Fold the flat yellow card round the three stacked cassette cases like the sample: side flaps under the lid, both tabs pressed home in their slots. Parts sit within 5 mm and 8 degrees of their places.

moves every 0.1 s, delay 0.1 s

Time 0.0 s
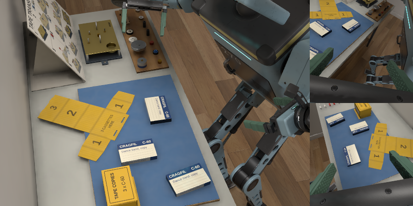C545 R489702527493566426401488498110e470720618 L569704445446554564575497566110e651731410

hold
Le494504499
Le487511499
Le482515499
Le479516499
Le483512499
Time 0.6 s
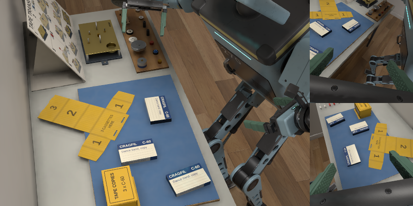C545 R489702527493566426401488498110e470720618 L569704445446554564575497566110e646735410

hold
hold
hold
Re502493508
Re506483519
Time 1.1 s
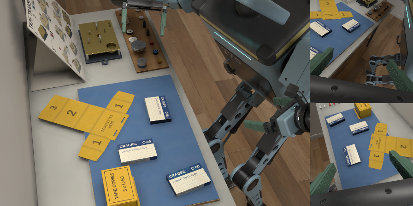C545 R489702527493566426401488498110e470720618 L569704445446554564575497566110e642738410

Re509477524
R501500500e509478522
Re509480520
Re509481518
Re509481515
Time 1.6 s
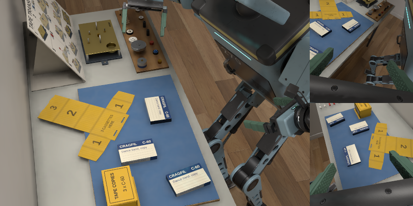C545 R489702527493566425401488498110e474710628 L569704445446554564575497566110e642738410

Re508484513
Re507486510
Re506486508
Re506487508
Re507487508 Le500500501
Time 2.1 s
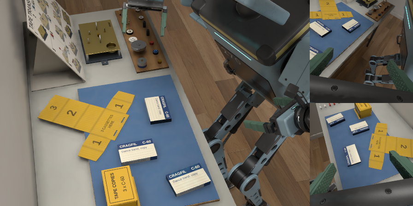C545 R489702527493566425401488498110e478701635 L569704445446554564575497566110e642738410

hold
hold
hold
hold
B500498500
B502491500
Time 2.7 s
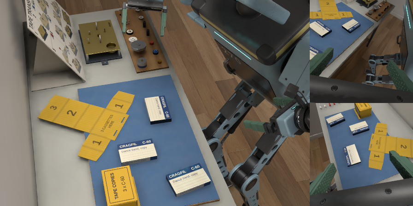C545 R489702527493566425401488498110e480698637 L569704445446554564575497566110e642738410

B503483500
B504476500
B505474500
B504478500
B503485500
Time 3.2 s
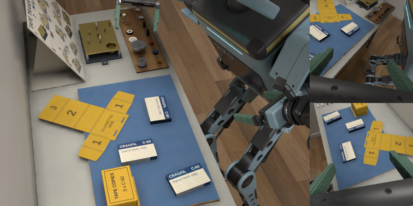C545 R482702534493566425401488498110e473698643 L563704452446554564575497566110e635738417

B501493500
hold
hold
hold
hold
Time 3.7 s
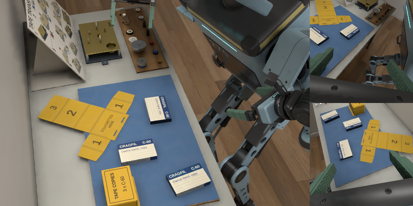C545 R480702537493566425401488498110e470698646 L560704455446554564575497566110e632738420

hold
R498502501503499499497 L495503497500497498500
R496504501507498499491 L489507492499493497497
R494507501511496498500 L482511488498489495500
R493510502514494498493 L477514486498486493500
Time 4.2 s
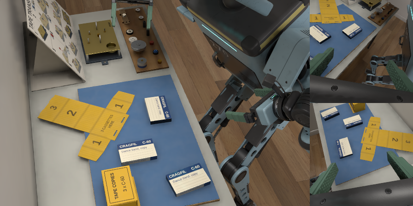C545 R479703537495570429401489496101e469698644 L558705453444556561572495570107e633737419

R491514503516494498500 L476516484498484492500
R490516503516494497495 L477517483497483492496
R490517503515495497500 L477517483497482492500
R491517503513496498500 L478517484497482492500
R493514503510497499500 L480518485497482492500
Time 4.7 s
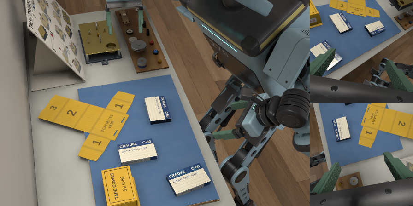C545 R474711539506588453402497483089e461698632 L544715444438568539544489589103e637725416

R495510502506498499500 L481518485497482492495e495485494
R498505501503499499500 L482518485498482492500
R499502500501499500497 L482518486498483492500
R500500500500500500497 L483520486497483492500
L484522486497483492495
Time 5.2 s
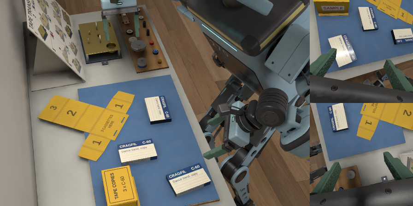C545 R472715539509591461402500479086e460699630 L535724437440578519515488598098e632721414

L485523487497483492500
L487523488497483492497
L488523488497483492500
L490524489497483492500
L493522491498484492500
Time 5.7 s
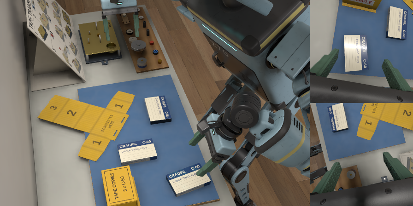C545 R472715539509591460402500480086e460699630 L527736430450587497482494598090e618727412

L495520493498486493497
L496515495498489495500
L498510497499493497500
L499505499
L500501500500499499500
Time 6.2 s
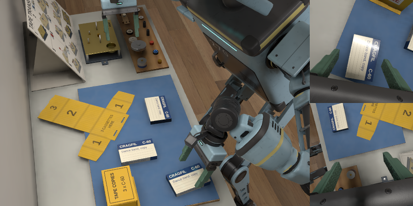C545 R472715539509591460402500480086e460699630 L524746427463591484460500592087e609731412

L500500500
hold
L500501500
L500507503
L499513506500501500500
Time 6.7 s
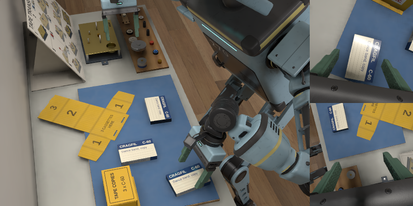C545 R472715539509591460402500480086e460699630 L524746427464592484459500591087e609731413

L499519506
L500522503
L500518501
L500511500
L500506500
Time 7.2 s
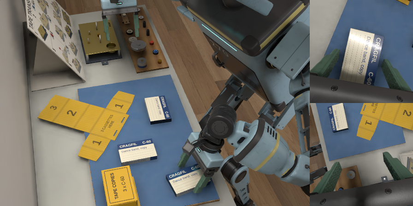C545 R472715539509591460402500480086e460699630 L523756429463592484460500592087e611735414

hold
hold
L500499500499500500478
hold
L500500500
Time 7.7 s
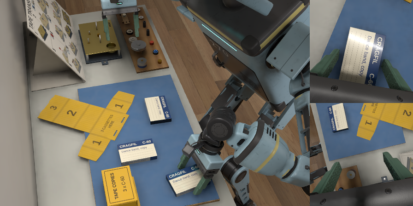C545 R472715539509591460402500480086e460699630 L523757429463592484460500592084e611735414

hold
hold
hold
L497492502500499500500
L493484506500497500500
L484479514500494501500e467494498
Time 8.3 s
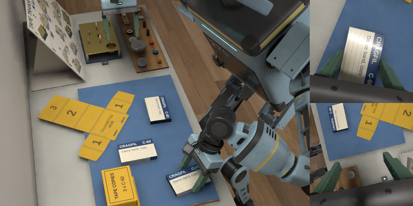C545 R472715539509591460402500480086e460699630 L523756429464592483459500591070e610735414

L475479521500490500500e455485497
L466486528500486500500e445479500
L461494533500484501500e442478505
L459499535500484501500e440477511
L458499535500484501500e441473516
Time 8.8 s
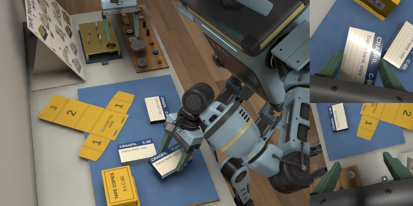C545 R472715539509591460402501480086e460699630 L506748443468592475439500579070e579725415

L459499535500484501500e445471520
L460499535500484501500e447468525
L460499535500484501500e449465530
L459499535500484501500e452466536
L460501535500485501500e456468541
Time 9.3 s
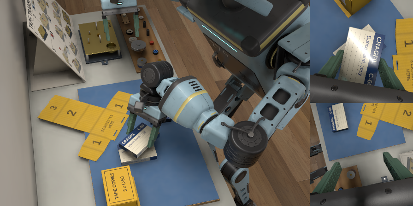C545 R472715539509591460402500480086e460699630 L484748462477591467418500557070e550707430

L461502535500486501500e460476545
L464503532501488501500e465490546
L467504529501491500500
L476504521500494500500
L485503514500496501500
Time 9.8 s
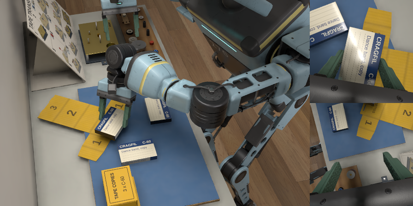C545 R472715539509591460402500480086e460699630 L466749478485592463408500538070e534701450

L493501506
R500500499
hold
hold
L501506505
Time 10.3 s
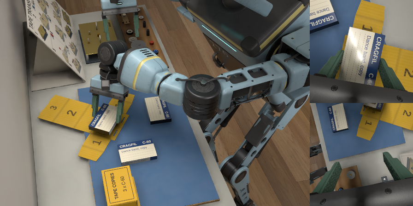C545 R472715539509591460402500480086e460699630 L461750482486591462406500535070e531702456

L501512509
L501514509
L501513506
L501510503
L500506501500500500517
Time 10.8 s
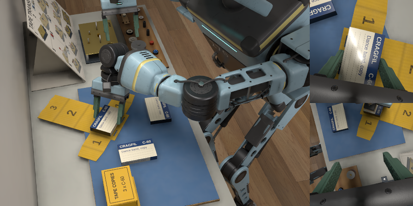C545 R472715539509591460402500480086e460699630 L462756485486591462406500535070e531705457

hold
L500502500
hold
hold
hold
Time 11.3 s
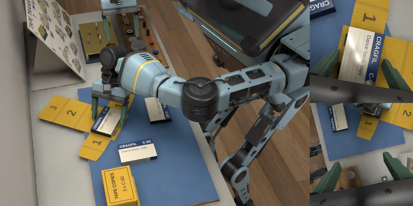C545 R472715539509591460402500480086e460699630 L462757485486591462406500535087e530706458

L501490499
L502479497500501500500
L505472493500504500500
L509471488500508500500
L511478484500513500500
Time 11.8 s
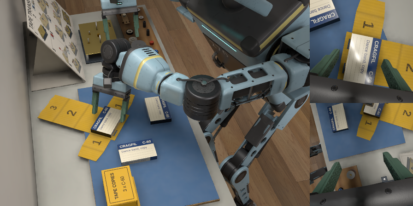C545 R472715539509591460402500480086e460699630 L464748483484591463408500539087e532702455

L511488483500517500500
L512495481500519500500
L513498480500519500500
L514500480499519500500
L514501480499520500500
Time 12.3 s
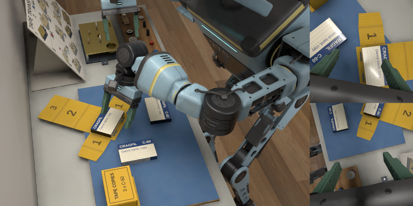C545 R472715539509591460402500480086e460699630 L470743473472591469425499566087e542698439

L514501480500520500500
L514501480500519500500
L515502480500519500500
L516503478500519500500
L518504475500517500500
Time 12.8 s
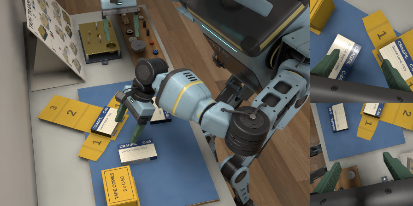C545 R472715539509591460402500480086e460699630 L479744461461590482458500591087e561700421

L520505474500515500500
L516505480500511500500e527501486
L510505487500508500500
L504502494
hold
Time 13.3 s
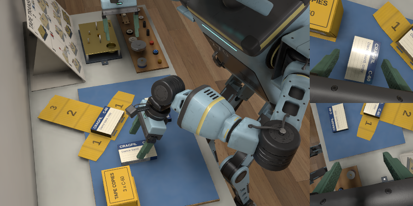C545 R472715539509591460402500480086e460699630 L486746452458590490476500597087e573702415

L500500500
hold
L500501500
L500506504499501499500
L501513508
L501520508
L500523504
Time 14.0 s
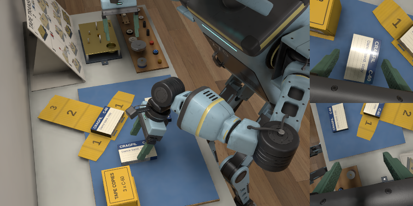C545 R472715539509591460402500480086e460699630 L487750454459590489477501597087e573704415

L500520501
L500512500
L500506500
hold
hold
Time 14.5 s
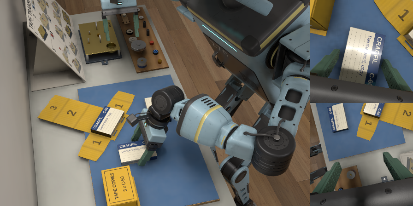C545 R472715539509591460402500480086e460699630 L487757454459590490476500597087e573708415

L500499500500500500479
hold
hold
hold
hold
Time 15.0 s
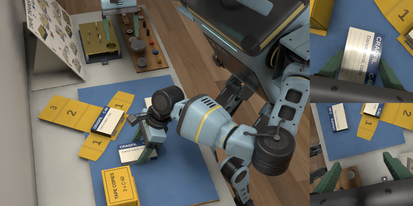C545 R472715539509591460402500480086e460699630 L487757454459590490476500597070e573708415

L500500500500500500495
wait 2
L499492501
L498482503500498500500
L494473507500495500500
L490470512500492500500e480482510
L488477514500487500500e475484514
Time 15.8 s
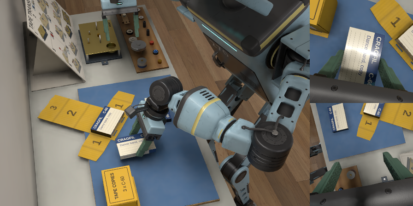C545 R472715539509591460402500480086e460699630 L484747457459590487470500595070e568702417

L488487515500482501500e474490516
L486494517500481501500
L485498518500481500500
L484500519499481500500
L485500519499481501500
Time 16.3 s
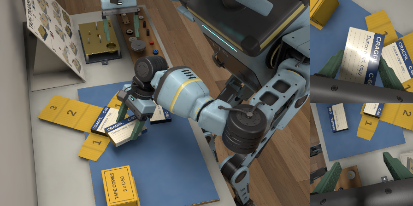C545 R472715539509591460402500480086e460699630 L477744465466591475442500581070e555699425

L486500519500481501500
L486501518500480501500
L485502519500481500500
L485502521500482500500
L483503523500483500500
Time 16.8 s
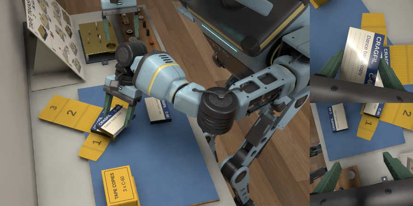C545 R472715539509591460402500480086e460699630 L469744476477590464417500555070e540699441

L483504523500485501500
L487504518500489501500e485496529
L492503511499493500500e492493519
L496500505500496500500
hold
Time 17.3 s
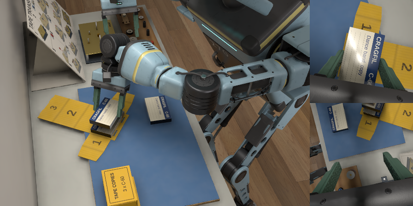C545 R472715539509591460402501480086e460699630 L462747485485590459407501536070e531698457

hold
hold
L500506500
L499512500
L499514500
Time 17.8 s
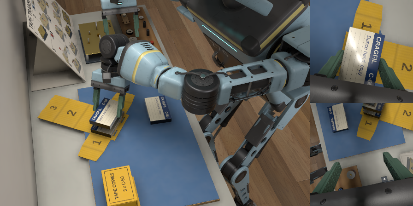C545 R472715539509591460402500480086e460699630 L462749485485590460406500535070e530700458

L500512500
L500509500
L500506500500500500517
hold
hold
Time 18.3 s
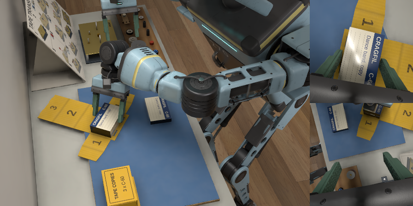C545 R472715539509591460402500480086e460699630 L462753485485590460406500535083e530702458

hold
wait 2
L500492499
R501501499 L500482497500501500500
R504503492 L500471493
R508507483 L500466487500502499492
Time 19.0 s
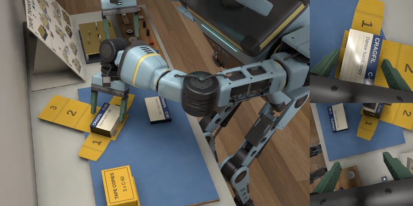C545 R472715539509591460402500480086e460699630 L462749484485590460407500536087e531700458

R513513473 L499473479501508498500
R517518466e489500467 L498484472502514497491
R521521461 L498493466503517497500
R523523460 L498497463503518497491
R524526462 L498500463503517497500
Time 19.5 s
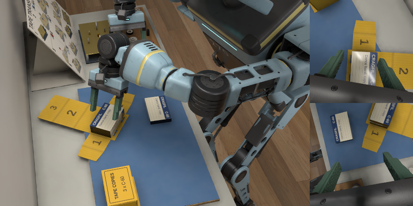C545 R479723524508591460402500480086e455700615 L461737472481592465415502552070e536693448

R525526464 L498499464503517497492
R527528466 L498501462502517497500
R527528467 L498502462502516497496
R525526471e501510463 L498503462502513498500
R522524476e502508470 L499504465502511498500
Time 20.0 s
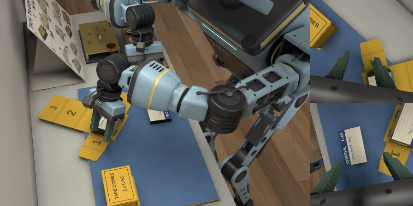C545 R494738504508592461402500480086e452707591 L460738452477594476435504576048e544694437

R517517483 L499503474501508499500
R511511489 L499501483500505500500
R505506496 L500503492
R501502499 L500501498500500499497
hold
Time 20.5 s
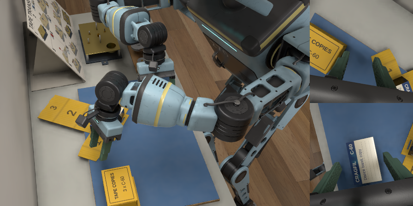C545 R501746496508592461402500480086e454710580 L460739439476595481446503584048e548696432

L500500501500500500500
hold
hold
R500507501 L500500500
R499515502
